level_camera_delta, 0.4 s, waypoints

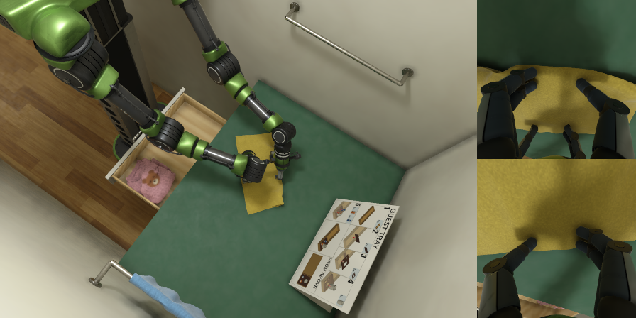R 149 1352 425, 0 100 -2, 13 -2 -99, 60, tips 0 -40 145, 12 38 147, -12 38 146. L 283 1353 442, 0 100 1, 13 2 -99, 60, tips 0 39 146, 12 -38 147, -12 -38 147. Base. Camera 2170, 8 94 33, 100 -9 0

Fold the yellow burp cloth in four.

R500502500500500500493t500507500i500495500m500495500 L500502501500500500491t500493499i500505499m500505499 B500500500
